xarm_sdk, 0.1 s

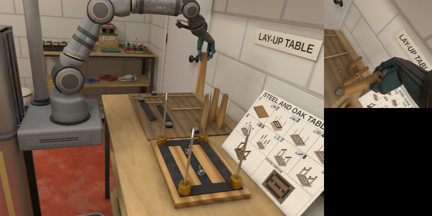R 597 6 367, 3 -2 -100, 97 23 3, 20, tips 12 22 104, 21 55 105, 5 53 105. Base. Camera 117 -916 571, 30 87 -40, 95 -29 9
arm.set_servo_cartesian([596.5, 6.3, 367.4, 178.3, 1.6, 103.1])
arm.set_gripper_position(209)
arm.move_thumb(11.6, 21.6, 104.5)
arm.move_index(20.6, 54.7, 105.2)
arm.move_middle(5.1, 53.2, 105.0)
base.move(0.0, 0.0, 0.0)

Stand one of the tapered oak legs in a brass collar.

arm.set_servo_cartesian([583.4, -47.2, 418.0, 178.3, 1.7, 95.9])
arm.set_gripper_position(53)
arm.move_thumb(14.5, 42.5, 97.5)
arm.move_index(18.8, 44.8, 102.1)
arm.move_middle(4.7, 43.9, 101.3)
